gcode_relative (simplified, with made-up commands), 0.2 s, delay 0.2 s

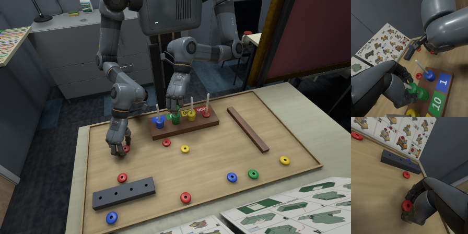R 514 -321 23, 0 -1 -100, 83 -56 1, 31, tips 16 20 124, 25 68 126, 6 68 125, -13 40 67. L 456 -90 133, 0 1 -100, -84 54 0, 28, tips 17 -23 124, 25 -68 124, 6 -67 125, -13 -42 57. Base. Camera 979 -208 631, -68 15 -72, 26 96 -4

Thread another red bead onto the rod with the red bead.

T1 G91 G1 X0.0 Y0.0 Z0.0 A0.0 B0.0 C0.0 S14.9
T1 M100 (thumb) 0.2 9.4 -1.1
T1 M100 (index) -1.0 -5.2 -0.6
T1 M100 (middle) 0.0 0.3 -1.1
T1 M100 (ring) 0.2 0.0 -1.9
T2 G91 G1 X0.2 Y0.0 Z-5.8 A0.0 B0.0 C0.0 S13.3
